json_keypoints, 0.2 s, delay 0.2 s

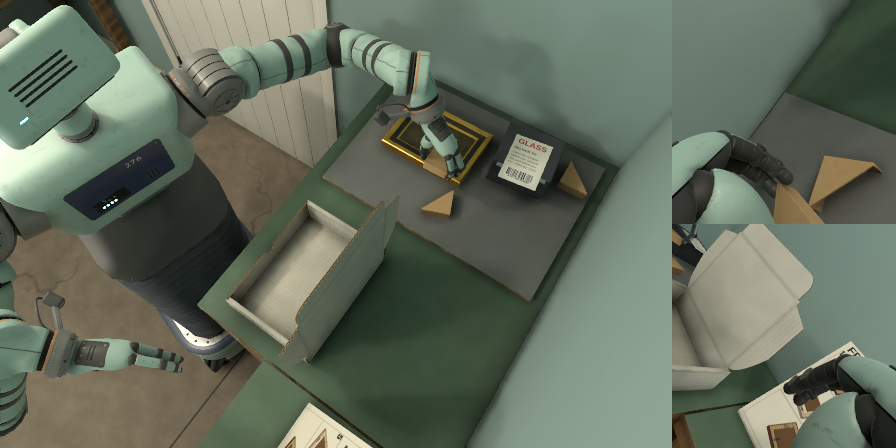R 443 -124 176, 24 24 -94, 66 67 34, 81, tips 13 -10 103, 18 89 104, 3 90 105. L 448 500 100, 1 1 -100, -100 -8 -1, 53, tips 12 -5 105, 18 -71 106, 3 -71 106. Base. Camera 752 43 925, -37 24 -90, 63 77 -5
{"right": {"points": [414.4, -153.4, 289.3, 410.0, -157.8, 159.3, 476.7, -90.8, 193.7], "thumb": [12.7, -10.4, 103.3], "index": [17.8, 89.0, 104.3], "middle": [3.4, 89.7, 105.3]}, "left": {"points": [446.4, 498.8, 219.8, 411.6, 496.8, 99.2, 484.5, 502.8, 100.3], "thumb": [12.3, -5.4, 105.1], "index": [18.0, -71.2, 105.6], "middle": [3.1, -71.1, 105.7]}, "base": [0.0, 0.0, 0.000]}

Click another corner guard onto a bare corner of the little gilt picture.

{"right": {"points": [414.2, -153.3, 289.3, 409.8, -157.9, 159.4, 476.5, -90.9, 193.7], "thumb": [12.6, -10.3, 103.3], "middle": [3.4, 89.6, 105.3]}, "left": {"points": [341.6, 497.4, 200.8, 305.4, 495.6, 80.9, 377.5, 499.7, 80.8], "thumb": [12.2, -6.0, 105.1], "index": [18.0, -71.5, 105.6], "middle": [3.1, -71.4, 105.6]}}
